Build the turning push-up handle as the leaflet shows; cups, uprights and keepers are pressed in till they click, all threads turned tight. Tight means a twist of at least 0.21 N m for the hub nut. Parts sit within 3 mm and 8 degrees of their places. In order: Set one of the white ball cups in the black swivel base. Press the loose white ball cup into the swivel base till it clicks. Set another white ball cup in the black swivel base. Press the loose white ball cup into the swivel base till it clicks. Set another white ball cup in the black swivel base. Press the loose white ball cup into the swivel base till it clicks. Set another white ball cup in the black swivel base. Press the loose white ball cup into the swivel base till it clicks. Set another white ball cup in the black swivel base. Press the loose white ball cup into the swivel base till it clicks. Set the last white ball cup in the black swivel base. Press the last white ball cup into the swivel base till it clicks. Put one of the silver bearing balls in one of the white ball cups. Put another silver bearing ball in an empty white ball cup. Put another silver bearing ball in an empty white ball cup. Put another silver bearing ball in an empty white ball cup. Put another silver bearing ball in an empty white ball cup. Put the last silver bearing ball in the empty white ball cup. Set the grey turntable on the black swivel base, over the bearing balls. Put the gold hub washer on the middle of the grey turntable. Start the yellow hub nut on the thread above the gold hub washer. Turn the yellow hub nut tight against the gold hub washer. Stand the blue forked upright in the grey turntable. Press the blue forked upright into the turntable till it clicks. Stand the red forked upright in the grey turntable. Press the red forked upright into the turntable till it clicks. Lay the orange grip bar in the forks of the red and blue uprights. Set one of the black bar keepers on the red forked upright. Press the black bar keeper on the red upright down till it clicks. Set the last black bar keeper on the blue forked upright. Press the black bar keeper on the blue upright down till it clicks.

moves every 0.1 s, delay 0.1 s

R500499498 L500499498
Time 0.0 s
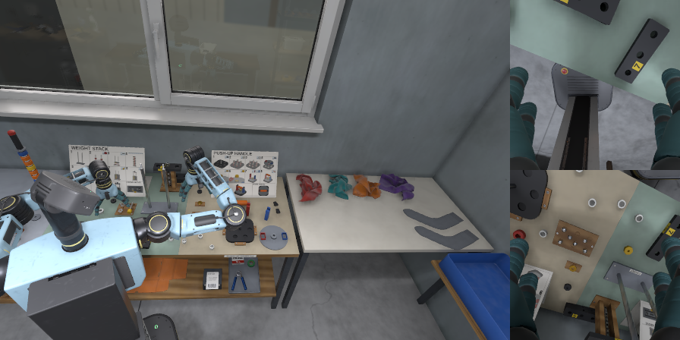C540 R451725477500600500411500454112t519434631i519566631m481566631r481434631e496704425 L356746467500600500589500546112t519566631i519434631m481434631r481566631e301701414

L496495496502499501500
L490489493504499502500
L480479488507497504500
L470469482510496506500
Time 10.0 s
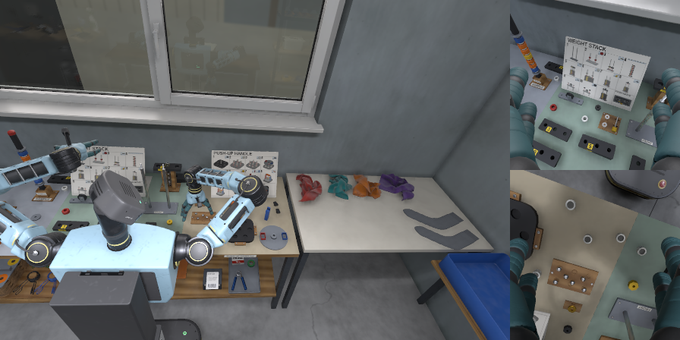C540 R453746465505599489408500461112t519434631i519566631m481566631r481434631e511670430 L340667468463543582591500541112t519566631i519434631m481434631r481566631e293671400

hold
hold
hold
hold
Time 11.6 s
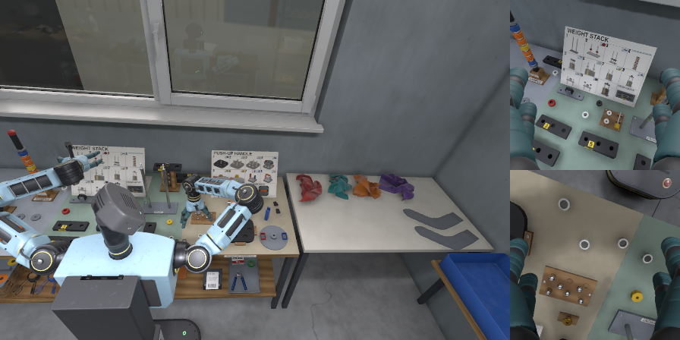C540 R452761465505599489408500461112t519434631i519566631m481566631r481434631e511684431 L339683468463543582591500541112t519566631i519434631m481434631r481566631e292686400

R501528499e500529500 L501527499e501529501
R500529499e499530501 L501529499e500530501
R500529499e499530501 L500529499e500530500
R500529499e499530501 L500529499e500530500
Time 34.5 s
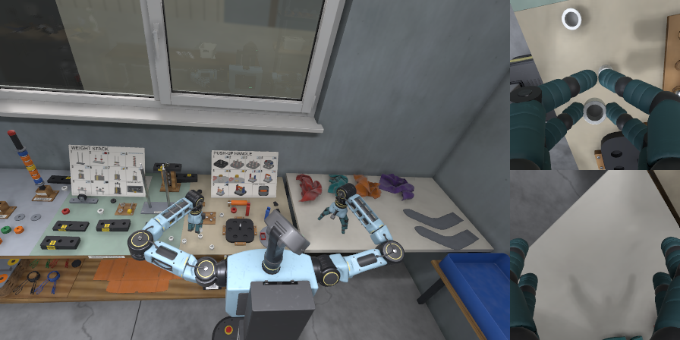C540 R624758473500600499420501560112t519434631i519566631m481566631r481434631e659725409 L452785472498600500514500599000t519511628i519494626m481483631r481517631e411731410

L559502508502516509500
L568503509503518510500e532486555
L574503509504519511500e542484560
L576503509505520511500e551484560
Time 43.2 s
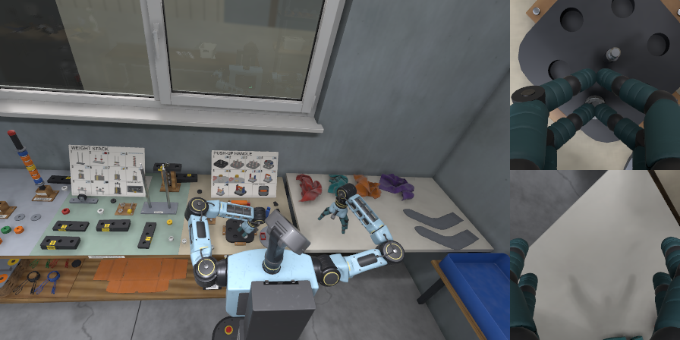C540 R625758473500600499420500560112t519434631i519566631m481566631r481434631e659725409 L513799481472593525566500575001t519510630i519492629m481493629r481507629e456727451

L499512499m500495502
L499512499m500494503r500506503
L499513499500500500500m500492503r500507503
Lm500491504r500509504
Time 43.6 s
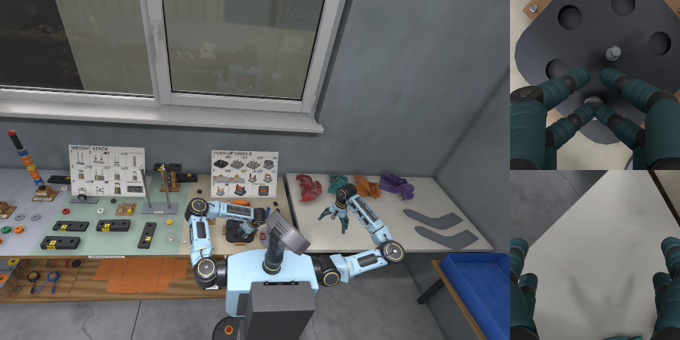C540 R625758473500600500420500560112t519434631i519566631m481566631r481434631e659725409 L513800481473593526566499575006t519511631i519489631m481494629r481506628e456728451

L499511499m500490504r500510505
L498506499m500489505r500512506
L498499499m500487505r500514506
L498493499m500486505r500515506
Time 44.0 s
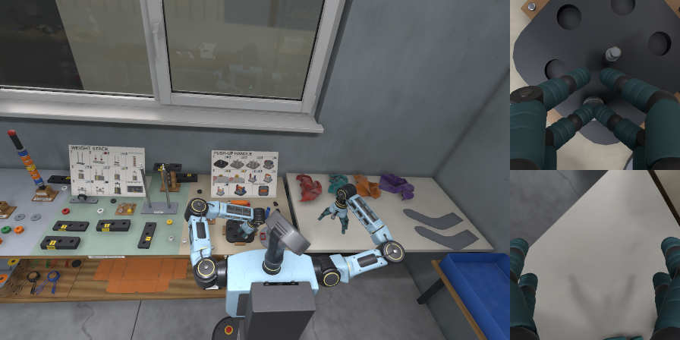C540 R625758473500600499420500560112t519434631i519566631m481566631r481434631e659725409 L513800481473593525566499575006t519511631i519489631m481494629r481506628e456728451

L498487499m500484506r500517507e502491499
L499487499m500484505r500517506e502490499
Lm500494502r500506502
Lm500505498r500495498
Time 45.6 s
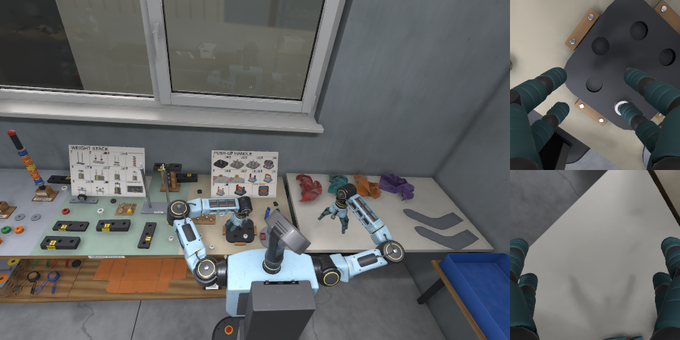C540 R624758473500600499420500560112t519434631i519566631m481566631r481434631e659725409 L494786478489598514578500563049t519533631i519467631m481467631r481533631e432725438

L417519485478522485500
L420520485478521487500
L429519486480519489500
L439516488483516492500e486509477
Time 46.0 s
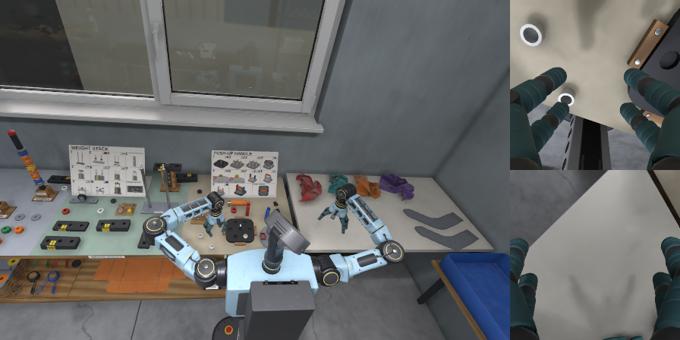C540 R624758473500600499420500560112t519434631i519566631m481566631r481434631e659726409 L472791475503600494589500546049t519533631i519467631m481467631r481533631e419731424

L453512491487513494500
L467508493490509497500
L480505496494506498500
hold
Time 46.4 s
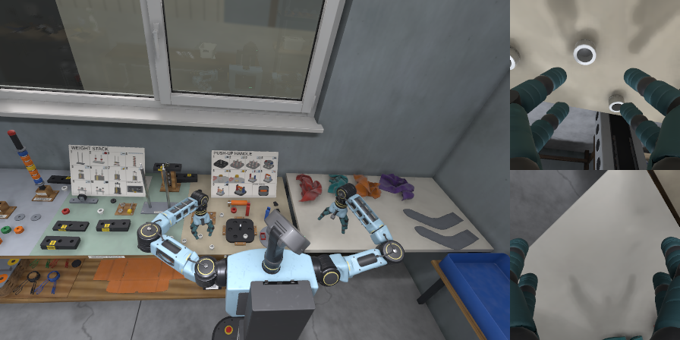C540 R624758473500600499420501560112t519434631i519566631m481566631r481434631e659725409 L457795472508597478594499533049t519533631i519467631m481467631r481533631e414734418

L496500499499501500500
hold
L500499499
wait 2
L500500499
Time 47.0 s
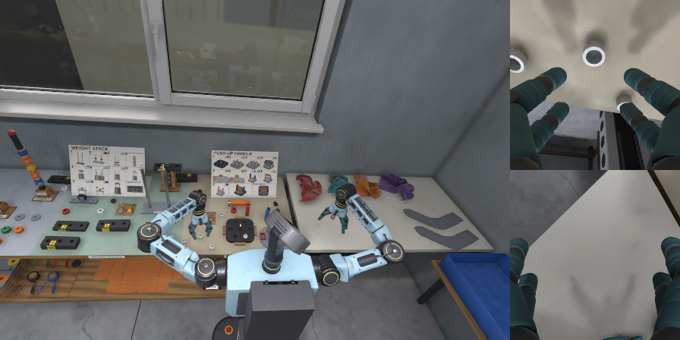C540 R624758473500600499420501560112t519434631i519566631m481566631r481434631e659725409 L456796472508597477595500532049t519533631i519467631m481467631r481533631e414734418

hold
L501500499
hold
hold
L500500499
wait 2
L499507499t500495500i500505500m500505500r500495500
L498514499
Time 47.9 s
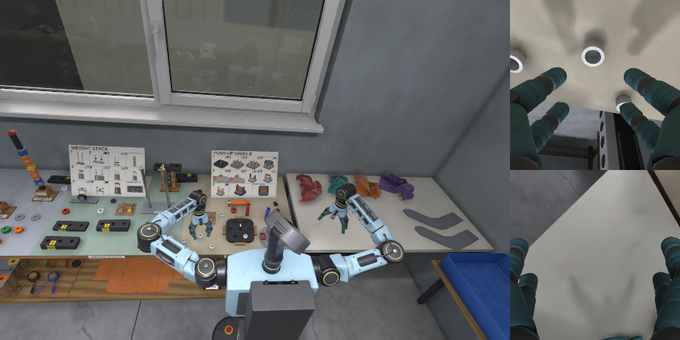C540 R624758473500600499420501560112t519434631i519566631m481566631r481434631e659725409 L456796472508597477595500532049t519533631i519468631m481467631r481533631e414734418

L498519499t500495500i500506500m500505500r500495500
L498520499t500495500i500506500m500506500r500494500
L499517499t500498500i500503499m500504499r500497499
L499512499t500495499i500508498m500509498r500491498
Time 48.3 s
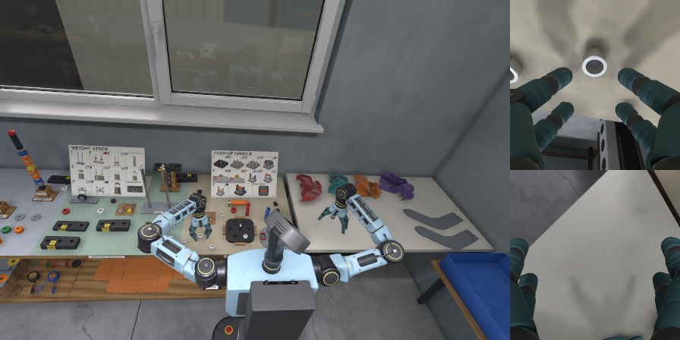C540 R624758473500600499420501560112t519434631i519566631m481566631r481434631e659725409 L456801472508597477595500532035t519526631i519474632m481473632r481527631e415736418

L500507499t500498499i500504499m500504499r500496499
Lt500495499i500508499m500507499r500493499
L500501499t500501501i500498501m500498501r500502501
hold
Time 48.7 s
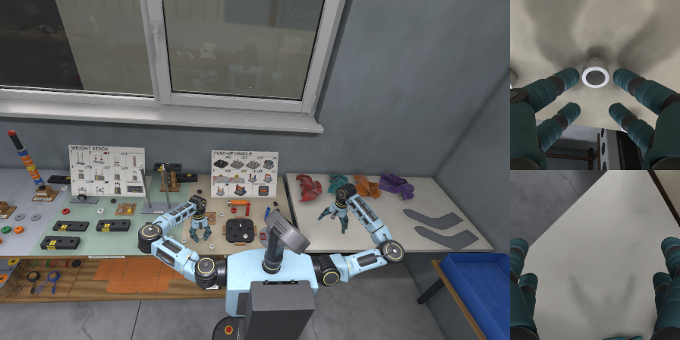C540 R624758473500600499420501560112t519434631i519566631m481566631r481434631e659725409 L456804472508597477595500532025t519522630i519481630m481480630r481520630e415736418

hold
L500500499t500494500i500506500m500506500r500495500
L500501499t500488500i500512500m500512500r500488500
Lt500488500m500512500r500488500
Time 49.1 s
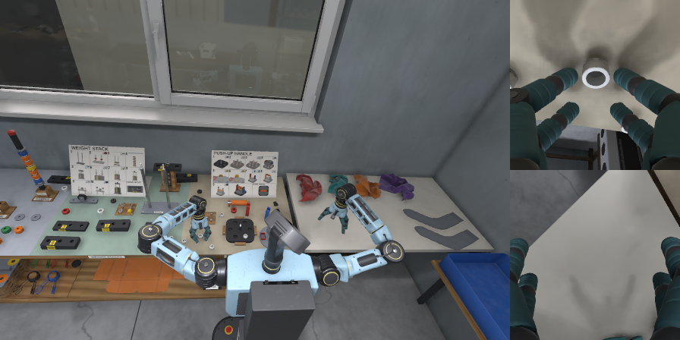C540 R624758473500600499420501560112t519434631i519566631m481566631r481434631e659725409 L456804472508597477595500532028t519522631i519478631m481478631r481522631e415736418

L500500499t500498499i500503499m500503499r500498499
L500498499t500496497i500509495m500503497r500497497
L499496499t500493496i500514494m500507496r500493496
L499490499
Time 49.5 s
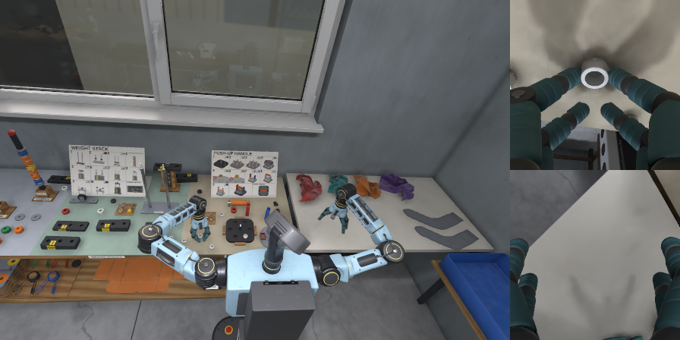C540 R624758473500600499420501560112t519434631i519566631m481566631r481434631e659725409 L456804472508597477595500532019t519518631i519483631m481488629r481513629e415736418

L500485499t500490497i500514495m500507498r500493498
L500487499t500491497
hold
hold
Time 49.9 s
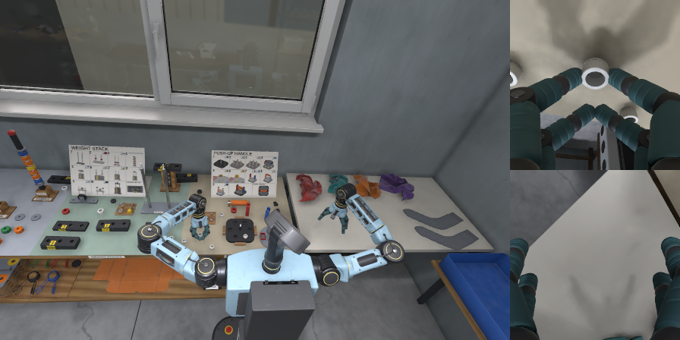C540 R624758473500600499420501560112t519434631i519566631m481566631r481434631e659725409 L456801472508597477595500532018t519517631i519483631m481493628r481507628e414736418

hold
hold
L509498500
L520496501
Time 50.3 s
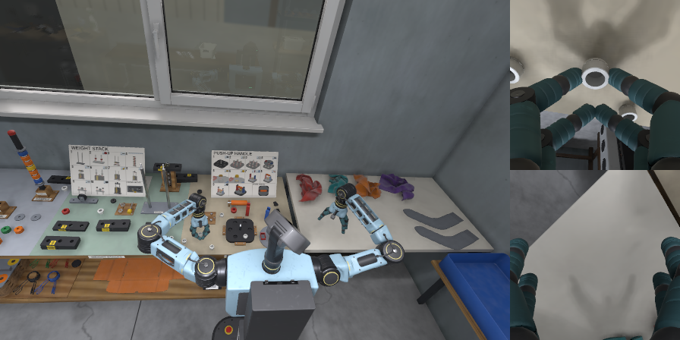C540 R624758473500600499420501560112t519434631i519566631m481566631r481434631e659725409 L456800472508597477595500532018t519517631i519483631m481493628r481507628e414736418

L535494501
L547493502e515494525
L560491502e521492532
L569490503
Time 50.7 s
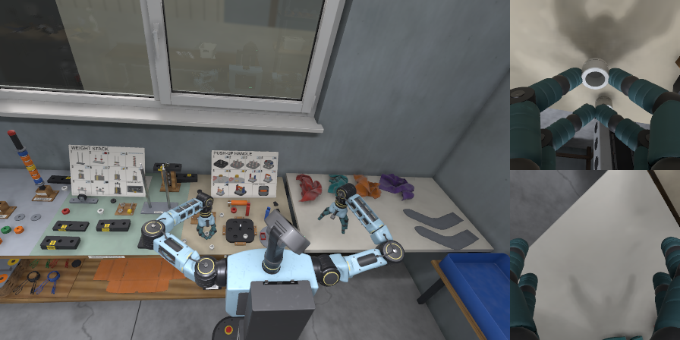C540 R624758473500600499420501560112t519434631i519566631m481566631r481434631e659725409 L469798472508597477595500532018t519517631i519483631m481493628r481507628e419734425

L573489504
L573489503
L567492503
L557496502
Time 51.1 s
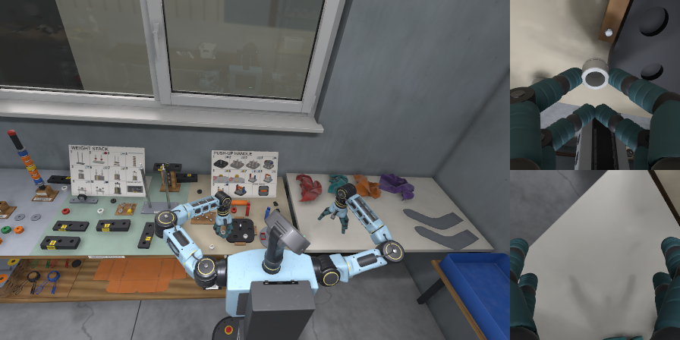C540 R625758473500600499420501560112t519434631i519566631m481566631r481434631e659726409 L492795473507597477595500532018t519517631i519483631m481493628r481507628e429732437

L541503501
L525508500
L512508499
hold
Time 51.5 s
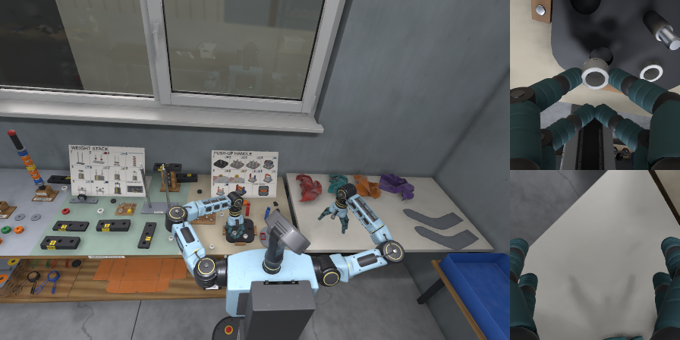C540 R625758473500600499420501560112t519434631i519566631m481566631r481434631e659726409 L503796474508597477595500532018t519517631i519483631m481493628r481507628e436733442

hold
hold
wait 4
L498499500
hold
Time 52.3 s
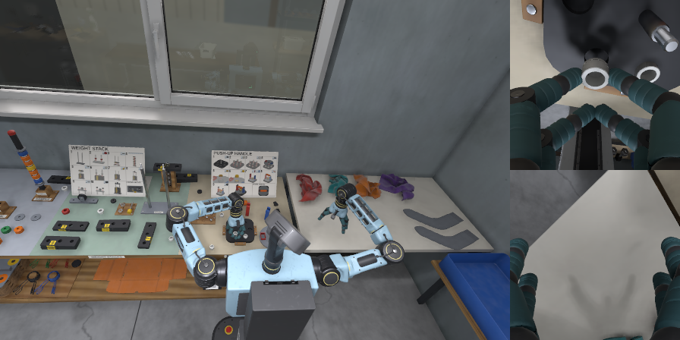C540 R625758473500600499420500560112t519434631i519566631m481566631r481434631e659726409 L503797474508597477595500532018t519517631i519483631m481493628r481507628e436733443

hold
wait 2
L501504498
L502508498500500501500
L502510498
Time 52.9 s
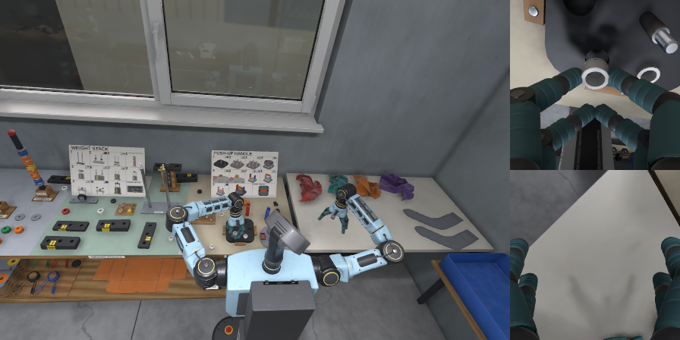C540 R625758473500600499420501560112t519434631i519566631m481566631r481434631e659726409 L503797474508597477595500532018t519517631i519483631m481493628r481507628e436734443

L501509499
L500507499
L500506499
hold
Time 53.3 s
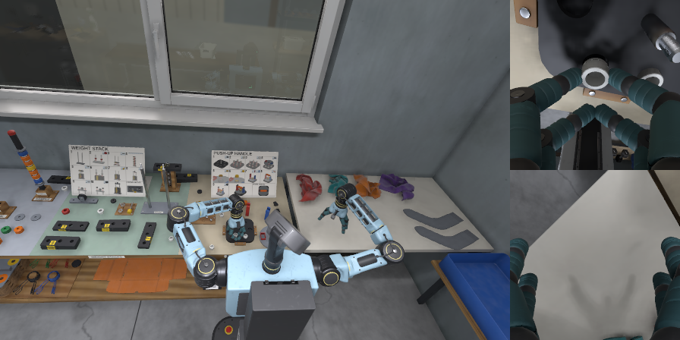C540 R625758473500600499420501560112t519434631i519566631m481566631r481434631e659726409 L503800474507597477595501532018t519517631i519483631m481493628r481507628e437735443

hold
hold
hold
Lt500493498i500511496m500502499r500498499
Lt500498500i500504499m500501500r500499500
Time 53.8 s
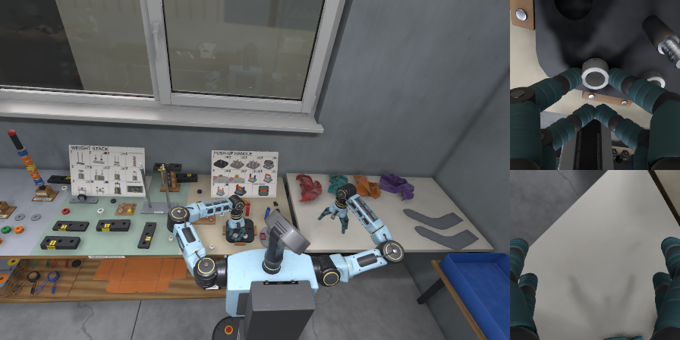C540 R625758473500600499420501560112t519434631i519566631m481566631r481434631e659726409 L503801474507597477595501532018t519517631i519483631m481493628r481507628e437735443

Lt500501500i500499500m500499500r500501500
Lt500503500i500497500m500497500r500503500
Lt500505500i500495500m500495500r500505500
Lt500505500i500495500m500489502r500510502
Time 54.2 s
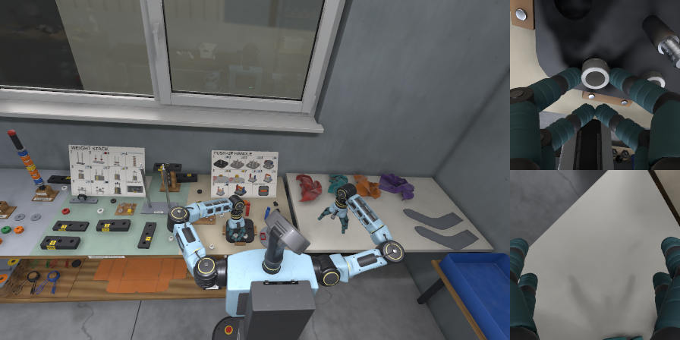C540 R625758473500600499420500560112t519434631i519566631m481566631r481434631e659726409 L503801474507597477595501532022t519519631i519481631m481492628r481508628e437735443

Lt500502500i500498500m500489503r500511503
Lm500491502r500509502
Lm500494501r500506501
L499498499
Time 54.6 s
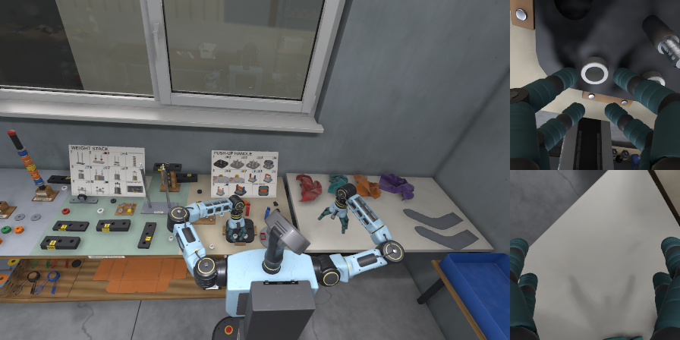C540 R625758473500600499420501560112t519434631i519566631m481566631r481434631e659726409 L503801474507597477595501532029t519523631i519477631m481481630r481519630e437735443

L499496499
L499490499
L499485499r500501501e501491500
L499486499
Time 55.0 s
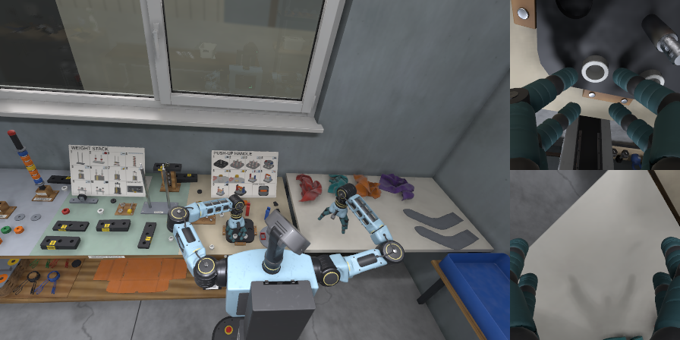C540 R625758473500600499420501560112t519434631i519566631m481566631r481434631e659726409 L503800474507597477595501532029t519523631i519477631m481478631r481522630e437735443

hold
Lm500499500
hold
hold
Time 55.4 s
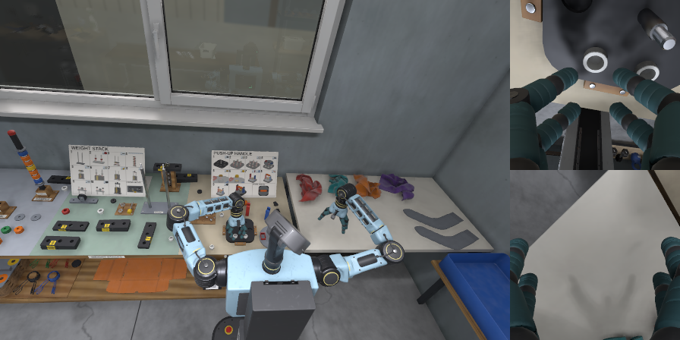C540 R625758473500600499420501560112t519434631i519566631m481566631r481434631e659726409 L503797474507597477595501532029t519523631i519477631m481478631r481523631e437732443

L499501500t500494500i500506500m500505501r500493500
L499502500t500495499i500505498m500505499r500494498
L499503500t500485494i500523491m500522491r500477490
L499503500t500495500i500504500m500505500r500495500
L500503499i500500502
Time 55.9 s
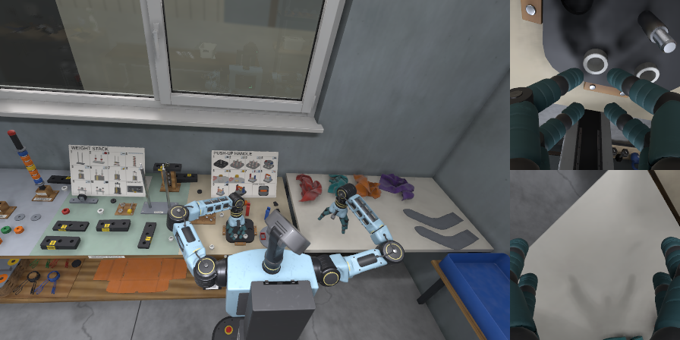C540 R625758473500600499420501560112t519434631i519566631m481566631r481434631e659726409 L503797474507597477595501532005t519512628i519490627m481490627r481509627e437733443

L500503499t500501503i500497504m500497504r500504504
L500504499t500494498i500508497m500509497r500492497
L499505499t500481490i500528484m500529484r500472484
L499508499t500495498i500508497m500508497r500492497
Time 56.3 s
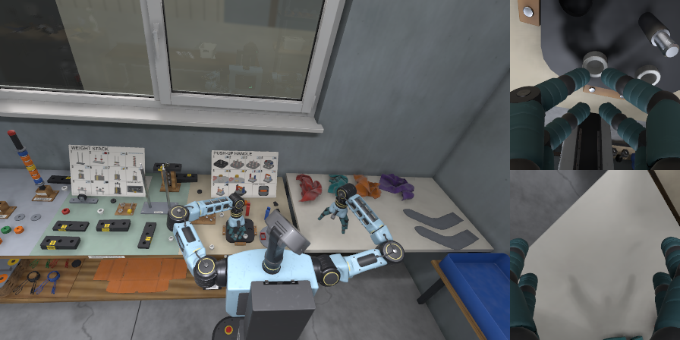C540 R625758473500600499420500560112t519434631i519566631m481566631r481434631e659726409 L503798474507597477595501532000t519509629i519493629m481493629r481507629e437733443

L499510499t500496499i500506498m500507497r500492497
L499511499t500505502i500494503m500496502r500504502
L499511499t500505503i500492504m500494503r500507503
L499511499t500506503i500492503r500506502
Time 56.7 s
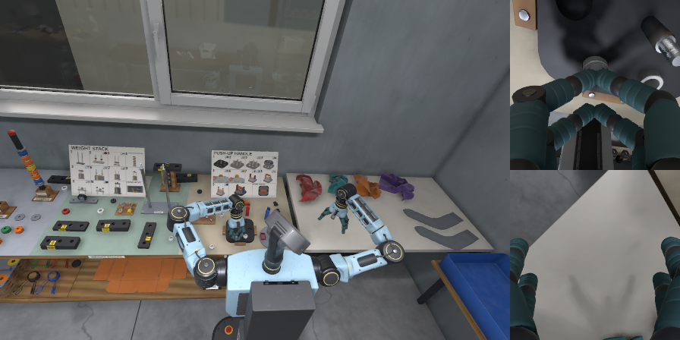C540 R625758473500600500420500560112t519434631i519566631m481566631r481434631e659725409 L503800474507597478595500532000t518507628i519495628m481492629r481507629e437734443

L499512499t500508504i500492503
Lt500510504i500490504
L498511499t500511505i500489505
L498505499t500513506i500488506
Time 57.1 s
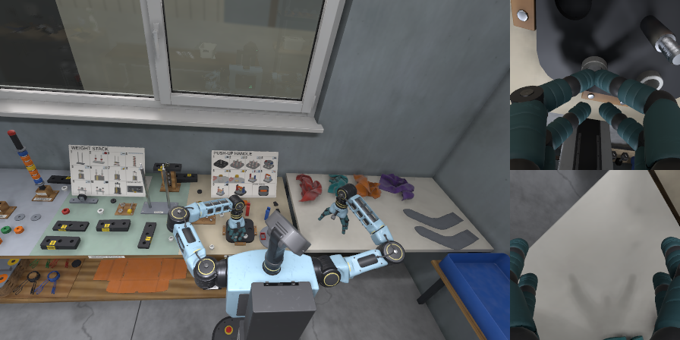C540 R625758472500600500420500560112t519434631i519566631m481566631r481434631e659725409 L503800474507598479595500532000t518506628i519494628m481488631r481512631e437734443

L498499499t500508503i500494503m500504498r500496499
L499493499t500503501i500501500m500509496r500491496
L499487499t500499500i500503498m500512495r500488495
L500487499t500499500i500503499m500507497r500492497
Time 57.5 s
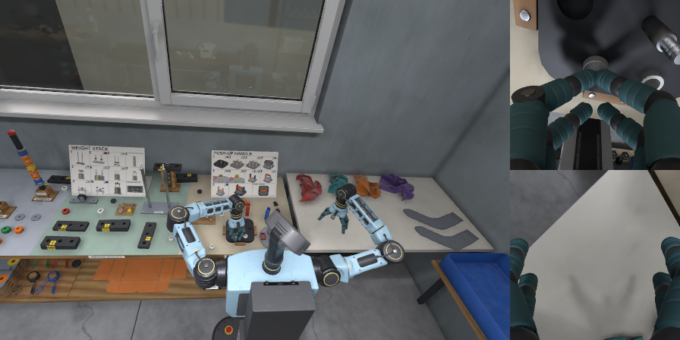C540 R625758473500600499420501560112t519434631i519566631m481566631r481434631e659725409 L503800474507597478595501532000t518508629i519494628m481493629r481507629e437734443

Lt500504502i500494503m500495502r500505502
hold
Lt500503502
Li500498501
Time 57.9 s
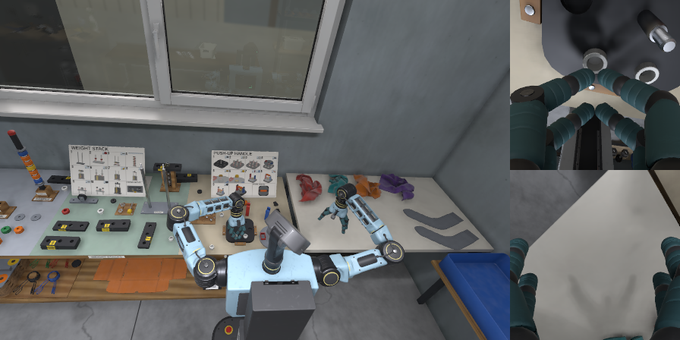C540 R625758473500600499420500560112t519434631i519566631m481566631r481434631e659726409 L503797474507597477595500532005t518511631i519490630m481490630r481510630e437733443

hold
L498499498t500506499i500494500m500493500r500507500
L494494495t500518499i500482500m500481500r500518500
L487490491t500520500i500479500m500479500r500521500
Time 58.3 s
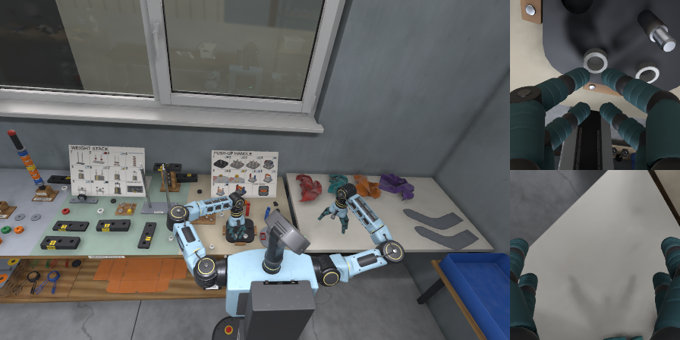C540 R625758473500600499420501560112t519434631i519566631m481566631r481434631e659726409 L503797474507597477595501532020t518519631i519483631m481483631r481518631e436733443

L475490484
L463494476r500508500
L451498468
L444502463
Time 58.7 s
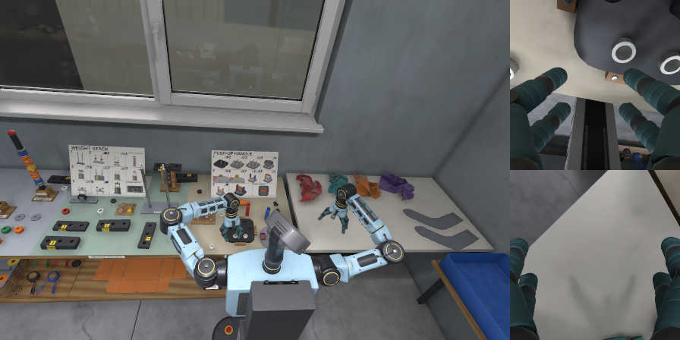C540 R625758473500600499420500560112t519434631i519566631m481566631r481434631e659726409 L495794469507597478595500532049t518533631i519468631m481468631r481532631e431732438

L446503464e461502450
L452504468
L463503475499500500500
L474502481
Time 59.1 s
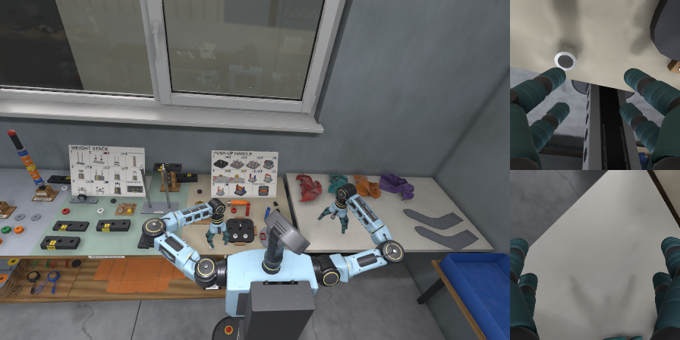C540 R624758473500600499420500560112t519434631i519566631m481566631r481434631e659726409 L479795459508597478595500532050t518533631i519467631m481467631r481533631e418733423

L485501489
L492500494
hold
hold
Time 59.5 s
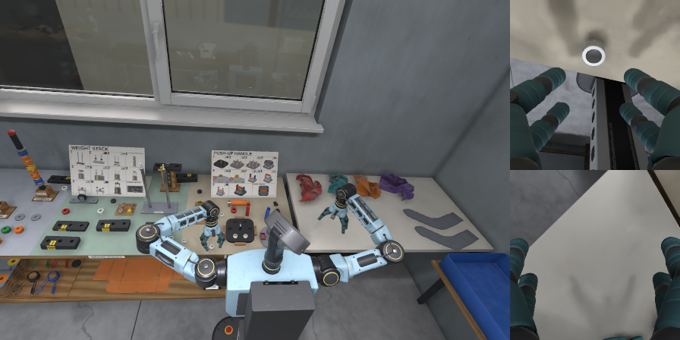C540 R624758473500600499420501560112t519434631i519566631m481566631r481434631e659725409 L474795456508597477595500532050t518533631i519467631m481467631r481533631e414734416

hold
hold
L499507500t500495500i500505500m500505500r500495500
L499515500
L499520500t500495500i500505500m500505500r500495500
